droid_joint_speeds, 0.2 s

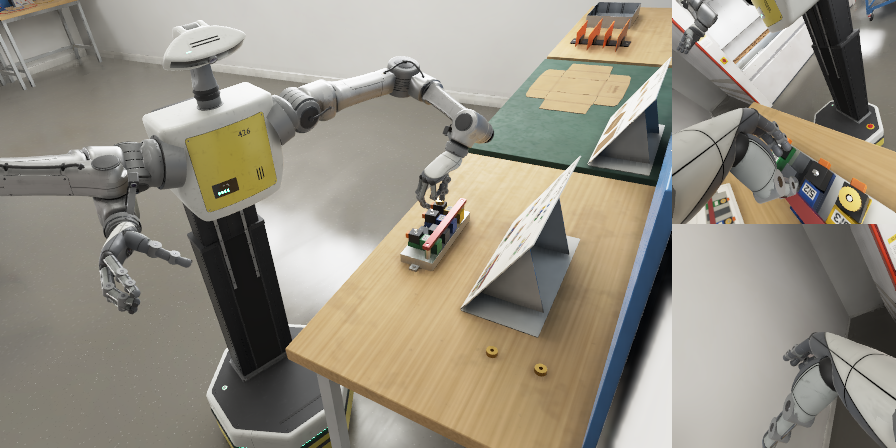R joints -48 115 64 144 -151 70 -11, 529 -323 427, 86 42 -31, 48 -86 17, 104, tips 9 -10 133, 25 112 135, 7 113 135, -11 113 131. L joints -10 89 -7 98 -55 79 79, 374 468 139, 0 0 -100, 12 99 0, 39, tips 14 -23 134, 26 -79 135, 7 -79 135, -11 -43 71. Torso joints 800. Base. Camera 1237 -404 935, -70 43 -57, 59 80 -11

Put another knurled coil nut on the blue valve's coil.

[0.00, -0.01, 0.00, 0.00, 0.00, 0.00, 0.00, 0.00, 0.000, 0.000, 0.000, 0.000, 0.000, 0.000, 0.000, 0.000, 0.000, 0.000, 0.000, 0.000, 1.06, -0.29, -0.71, -0.03, -0.32, 0.44, -0.07, 0.62, 0.000, 0.000, 0.000, 0.000, 0.000, 0.000, 0.000, 0.000, 0.000, 0.000, 0.000, 0.000, 0.000, 0.000, 0.000, 0.00]
